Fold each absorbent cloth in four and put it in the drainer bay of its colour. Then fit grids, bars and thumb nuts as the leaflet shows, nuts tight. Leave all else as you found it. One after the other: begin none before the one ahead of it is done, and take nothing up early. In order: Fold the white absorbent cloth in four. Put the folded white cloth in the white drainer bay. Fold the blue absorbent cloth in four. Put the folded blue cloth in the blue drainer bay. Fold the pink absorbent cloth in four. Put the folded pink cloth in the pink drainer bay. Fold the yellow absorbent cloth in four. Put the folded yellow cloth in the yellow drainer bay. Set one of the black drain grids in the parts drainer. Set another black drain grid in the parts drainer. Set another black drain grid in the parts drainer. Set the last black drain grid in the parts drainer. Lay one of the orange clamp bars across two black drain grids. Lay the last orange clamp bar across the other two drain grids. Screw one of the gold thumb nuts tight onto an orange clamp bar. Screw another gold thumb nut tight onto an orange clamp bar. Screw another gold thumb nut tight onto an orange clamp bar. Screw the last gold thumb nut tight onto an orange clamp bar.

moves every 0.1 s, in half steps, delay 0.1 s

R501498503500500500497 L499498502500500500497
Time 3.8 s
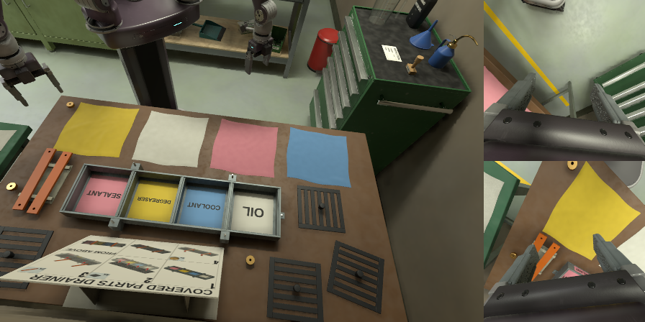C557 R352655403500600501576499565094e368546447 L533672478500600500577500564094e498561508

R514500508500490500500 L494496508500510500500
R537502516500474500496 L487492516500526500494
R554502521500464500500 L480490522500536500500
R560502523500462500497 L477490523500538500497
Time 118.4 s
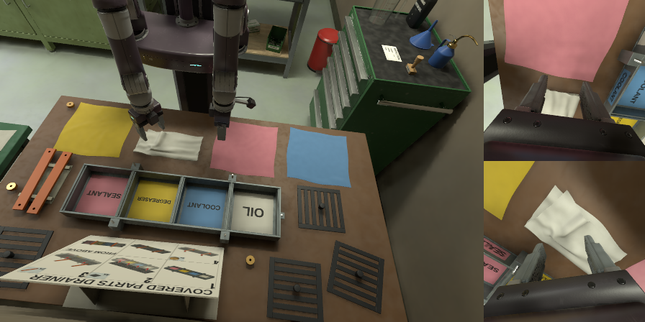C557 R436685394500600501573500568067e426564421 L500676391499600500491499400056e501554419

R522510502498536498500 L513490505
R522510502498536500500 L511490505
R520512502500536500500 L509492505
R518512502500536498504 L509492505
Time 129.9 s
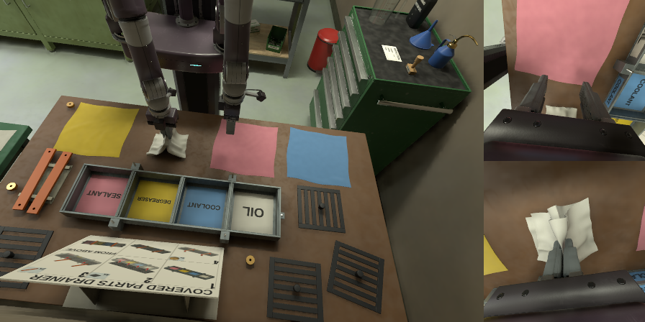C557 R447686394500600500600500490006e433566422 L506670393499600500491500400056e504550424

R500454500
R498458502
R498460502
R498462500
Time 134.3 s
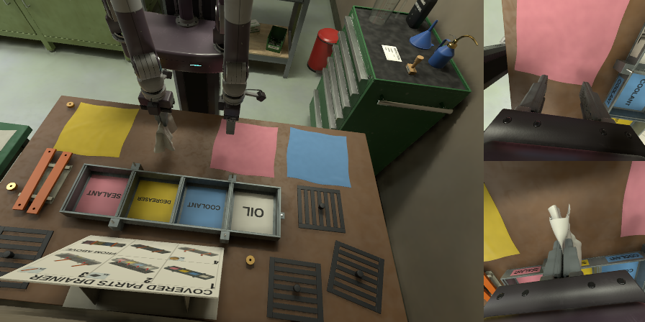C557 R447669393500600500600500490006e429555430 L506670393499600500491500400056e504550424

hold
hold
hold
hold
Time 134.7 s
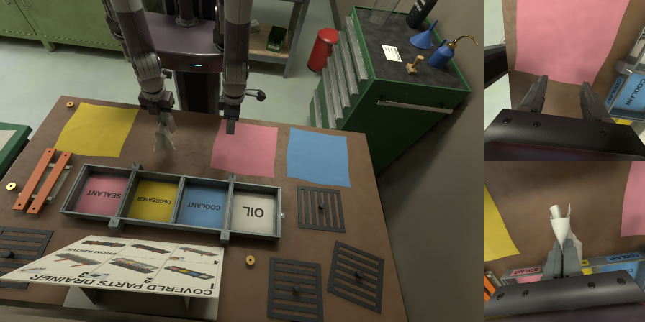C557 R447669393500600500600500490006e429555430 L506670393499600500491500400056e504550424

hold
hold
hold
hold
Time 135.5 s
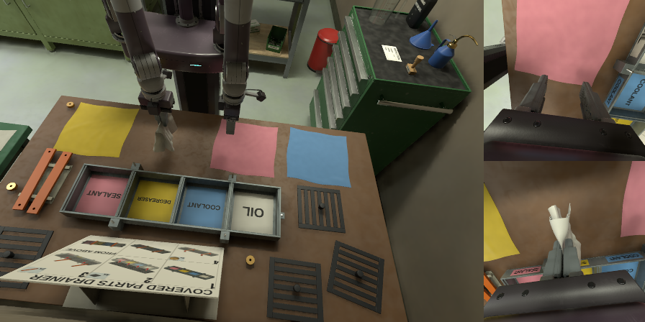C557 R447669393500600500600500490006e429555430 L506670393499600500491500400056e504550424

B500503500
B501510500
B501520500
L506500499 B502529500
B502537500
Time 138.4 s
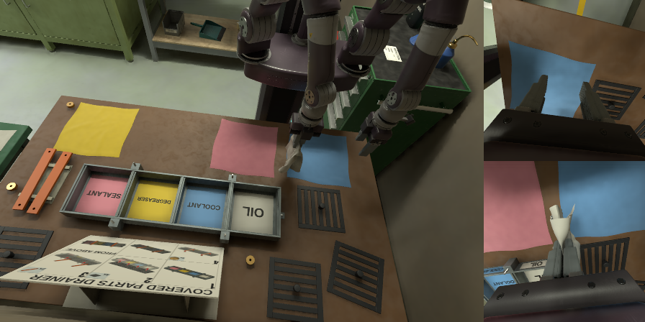C557 R563669375500600500600500490006e545555412 L622670375499600500491500400056e620550406

hold
hold
hold
hold
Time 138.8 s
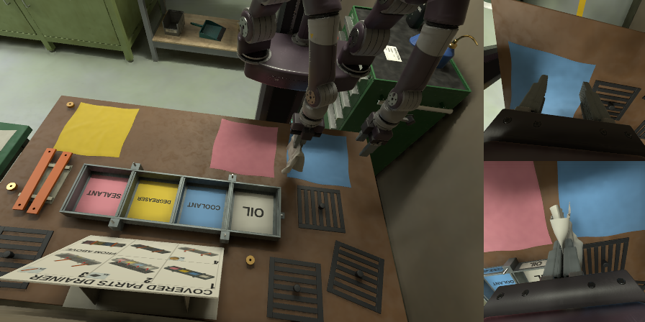C557 R563669375500600500600500491006e545555412 L622670375499600500491500400056e620550406

hold
hold
hold
hold
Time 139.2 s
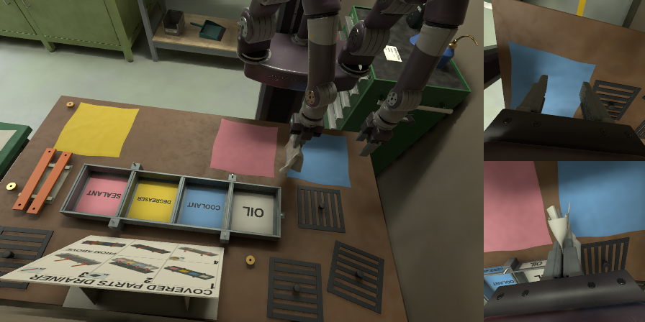C557 R563669375500600500600500491006e545555412 L622670375499600500491500400056e620550406

hold
hold
hold
hold
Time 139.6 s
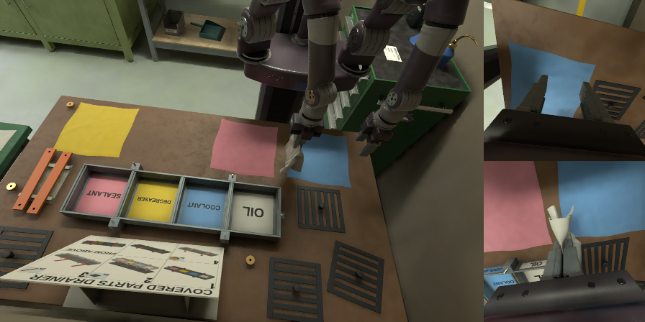C557 R563669375500600500600500491006e545555412 L622670375499600500491500400056e620550406

hold
R488500499500484500500
R478502496500468500500
R471504495500462500500
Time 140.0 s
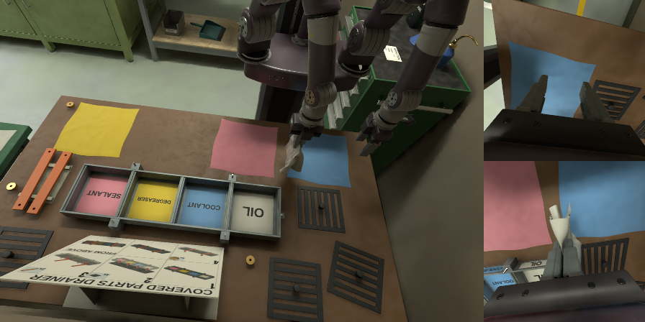C557 R562670375500600500600500498006e544555411 L622670375499600500491500400056e620550406

R471504493500462500500
R471504493500460500500
R471504495498460500500
R471504495498460502500
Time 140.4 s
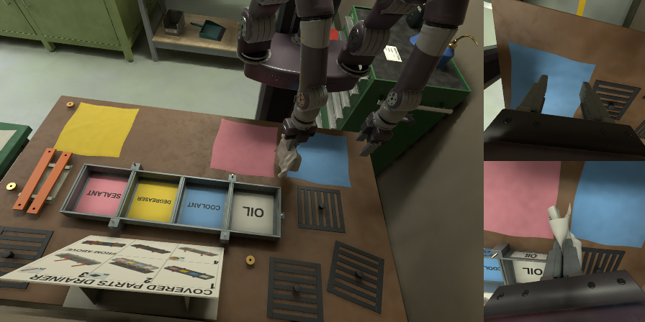C557 R556671373500600501596499526006e541555409 L622670375499600500491500400056e620550406

R473504495500462502500
R471504495500462500500
R471504493500462500500
R471502493498462500500
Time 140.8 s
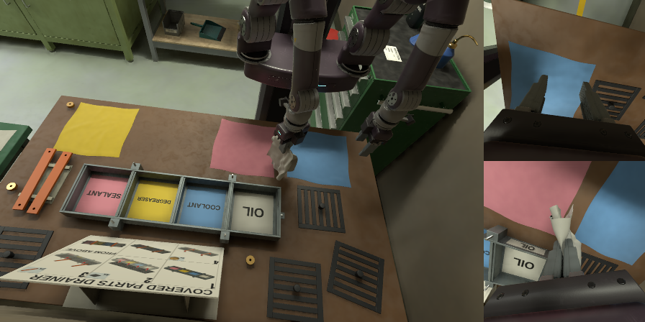C557 R550672371501600500585499552006e538556408 L622670375499600500491500400056e620550406

R473502495498462502500
R472504497500460502500
R473504495500460500500
R473504495500462500500
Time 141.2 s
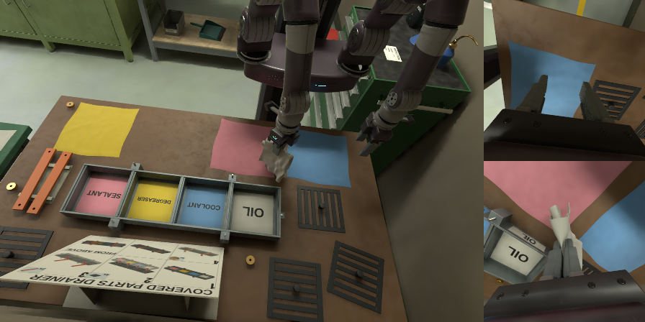C557 R545673370500600500567500574006e535557406 L622670375499600500491500400056e620550406

R471504495500462500500
R471504495500462502500
R471504495498462502500
R473504495498462500500
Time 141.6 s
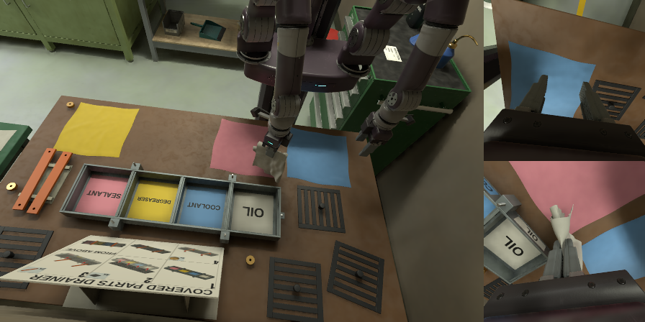C557 R539674368500600501544499590006e532558405 L622670375499600500491500400056e620550406

R473504493500460500500
R471502493500460500500
R473502495500464502500
R484502498498478502500
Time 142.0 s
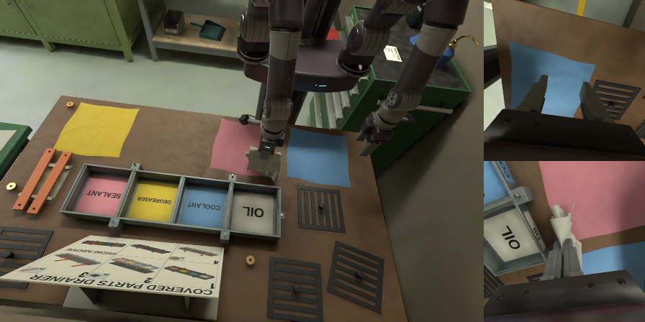C557 R533675366501600500517499599006e529559403 L622670375499600500491500400056e620550406

hold
hold
R500498502500500500500
hold
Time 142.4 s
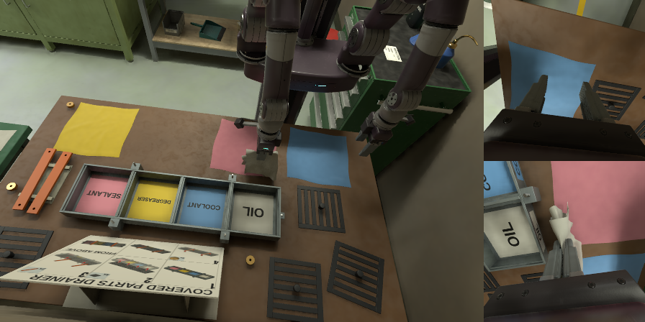C557 R532676366500600500510500600006e529559403 L622670375499600500491500400056e620550406

hold
hold
hold
hold
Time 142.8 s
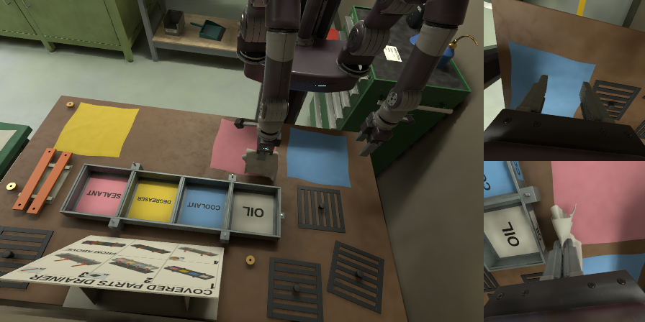C557 R532676365500600500510500600006e529559403 L622670375499600500491500400056e620550406

hold
hold
hold
hold
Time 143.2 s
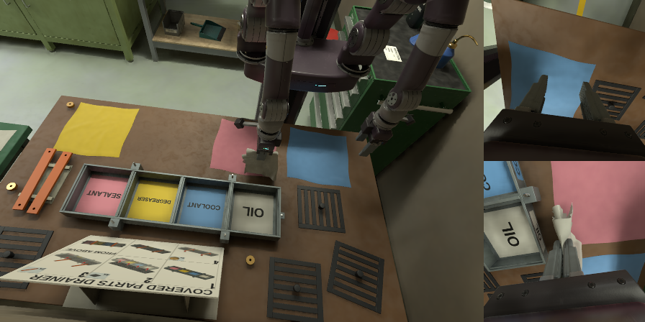C557 R532676366500600500510500600006e529559403 L622670375499600500491500400056e620550406

hold
hold
hold
hold
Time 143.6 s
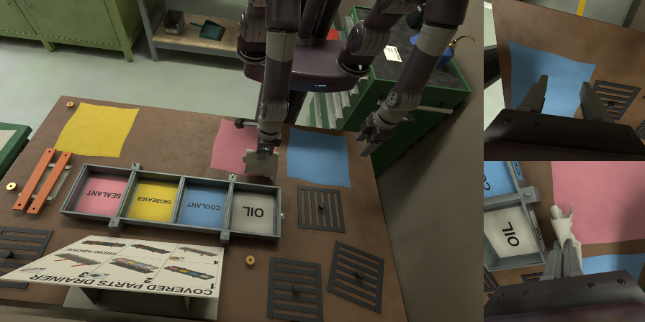C557 R532676366500600500510500600006e529559403 L622670375499600500491500400056e620550406

hold
hold
hold
hold
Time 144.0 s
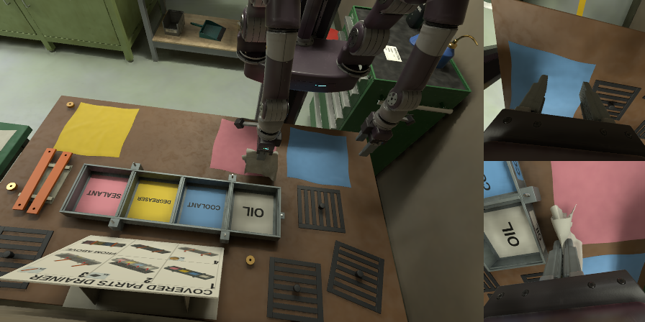C557 R532676366500600500510500600006e529559403 L622670375499600500491500400056e620550406

hold
hold
hold
hold
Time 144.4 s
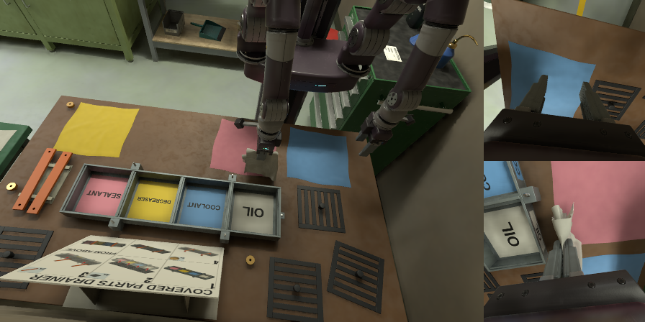C557 R532676366500600500510500600006e529559403 L622670375499600500491500400056e620550406

hold
hold
hold
hold
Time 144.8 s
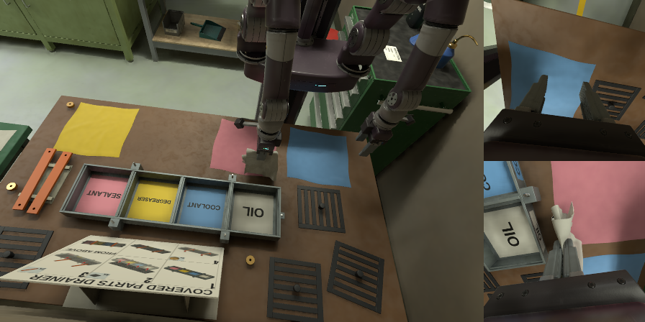C557 R532676366500600500510500600006e529559403 L622670375499600500491500400056e620550406

hold
hold
hold
hold
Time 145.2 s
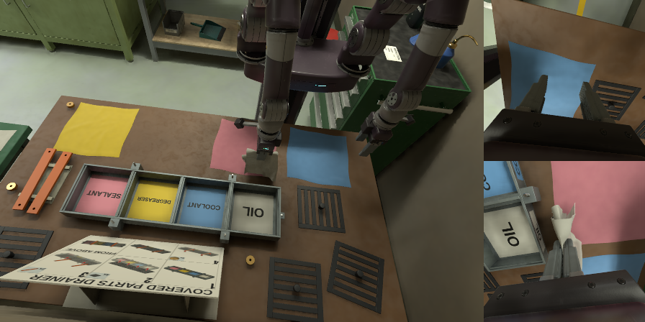C557 R532676366500600500510500600006e529559403 L622670375499600500491500400056e620550406

hold
hold
hold
hold
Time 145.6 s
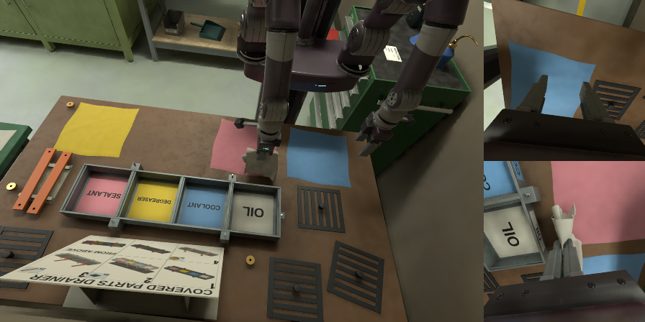C557 R532676366500600500510500600006e529559403 L622670375499600500491500400056e620550406

hold
hold
hold
hold
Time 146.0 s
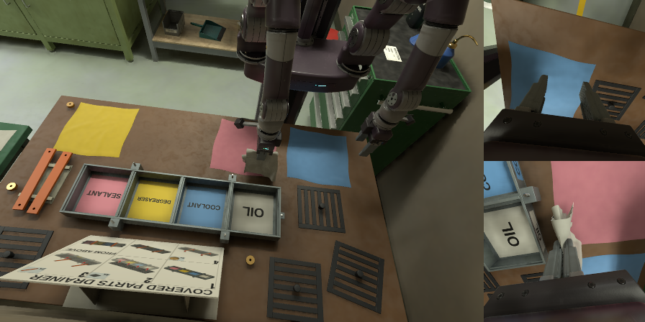C557 R532676366500600500510500600006e529559403 L622670375499600500491500400056e620550406

hold
hold
hold
hold
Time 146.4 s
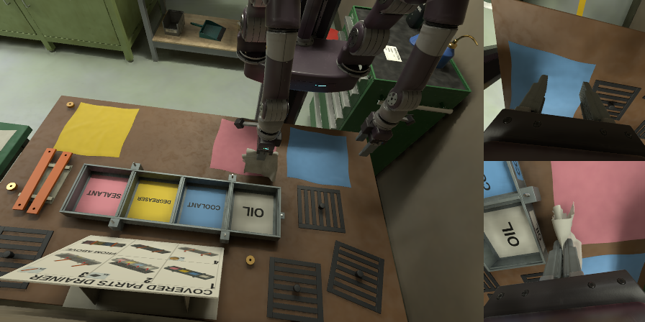C557 R532676366500600500510500600006e529559403 L622670375499600500491500400056e620550406

hold
hold
hold
hold
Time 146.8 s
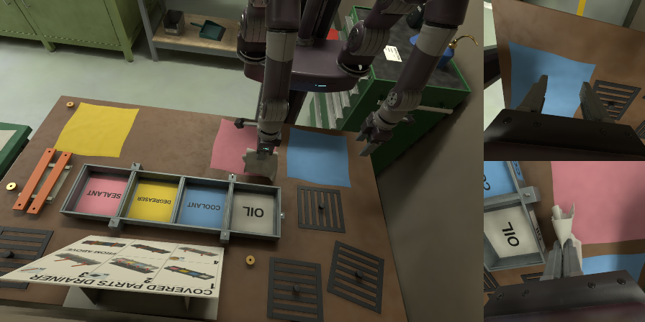C557 R532676366500600500510500600006e529559403 L622670375499600500491500400056e620550406

hold
hold
hold
hold
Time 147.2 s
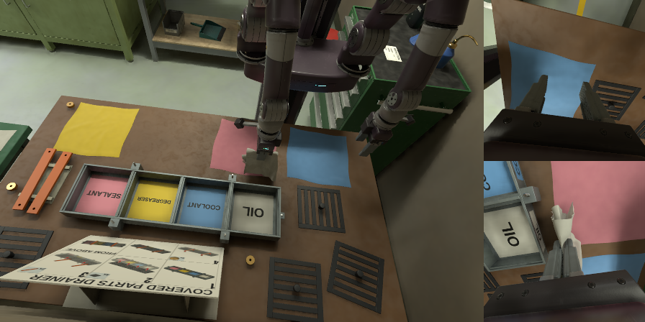C557 R532676366500600500510500600006e529559403 L622670375499600500491500400056e620550406

hold
hold
hold
hold
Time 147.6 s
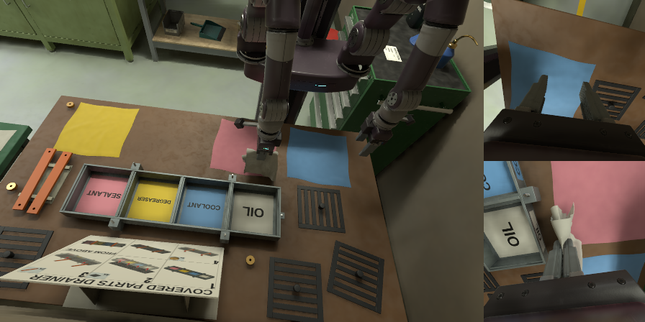C557 R532676366500600500510500600006e529559403 L622670375499600500491500400056e620550406

hold
hold
hold
hold
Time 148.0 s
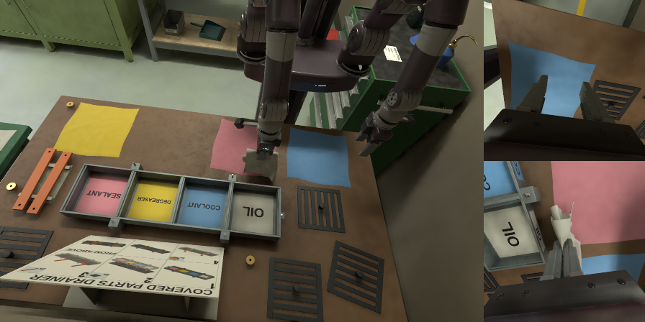C557 R532676366500600500510500600006e529559403 L622670375499600500491500400056e620550406

hold
hold
hold
hold
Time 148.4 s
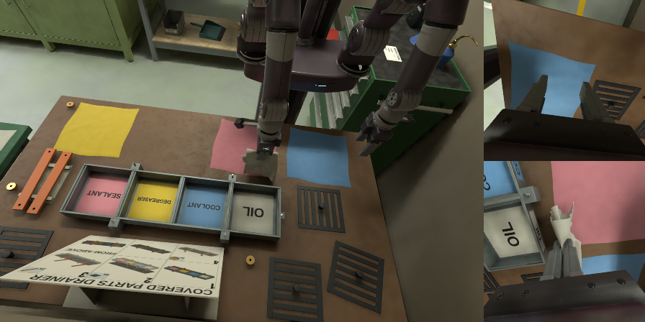C557 R532676366500600500510500600006e529559403 L622670375499600500491500400056e620550406

hold
hold
hold
hold
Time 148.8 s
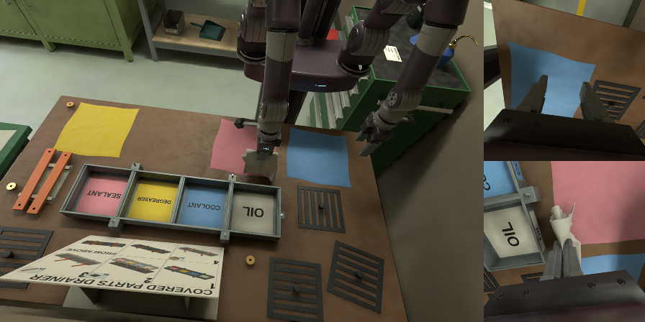C557 R532676366500600500510500600006e529559403 L622670375499600500491500400056e620550406

hold
hold
hold
hold
